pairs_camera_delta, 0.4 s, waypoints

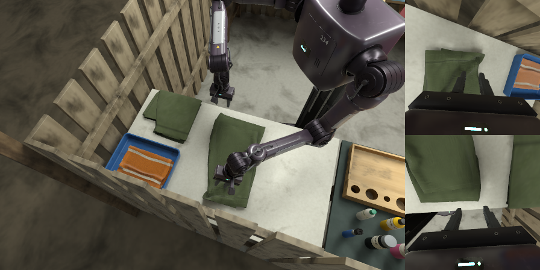R 101 -161 1253, 9 45 89, -93 -27 24, 51. L 81 214 1081, -24 54 81, -96 -28 -9, 30. Base. Camera 1211, -9 -45 -89

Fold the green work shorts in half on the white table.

R: position x=+16 y=+33 z=+17 rotation rx=-3.3 ry=-12.9 rz=-24.8 grip=-3 | L: position x=+0 y=+0 z=+0
